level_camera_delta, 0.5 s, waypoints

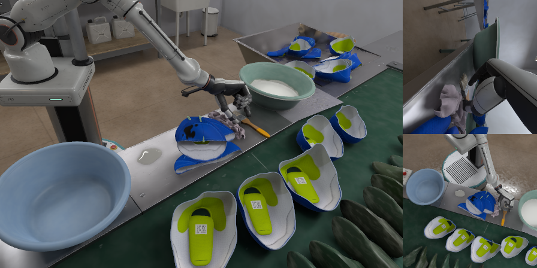R 206 627 876, 57 68 -46, 67 -5 74, 31, tips 20 30 176, 22 103 178, 9 62 105, -14 57 94, -31 55 85. Camera 1447, 4 64 77, 100 -6 0

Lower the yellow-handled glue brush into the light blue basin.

R500504500501498500495t501504500i500496500m500501500r500500501l501500501
